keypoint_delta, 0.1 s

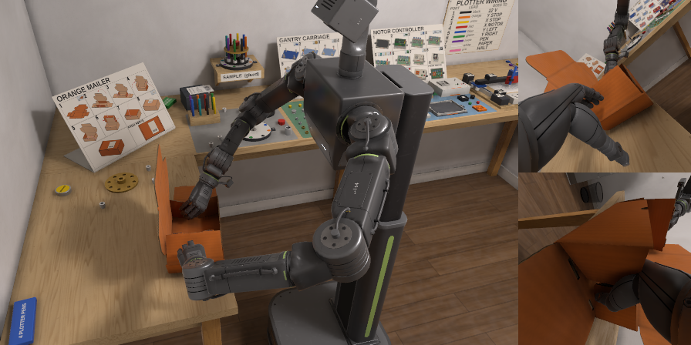R -219 900 1040, -67 74 -5, 8 1 -100, 0, tips 13 33 103, 18 43 106, 4 43 105, -10 40 101, -22 39 92. L -146 816 744, -10 94 34, 28 35 -89, 81, tips 13 12 103, 17 -91 103, 4 -91 104, -10 -92 101, -24 -89 85. Base. Camera 1769, 0 57 82, 100 -1 0

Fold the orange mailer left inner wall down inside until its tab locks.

R501505501498498498498498498t503524488i498479489m500498499r500498499l501499500 L505500507498499505499502495t500490502i500509502m500509501r500509501l501508505 B500500500
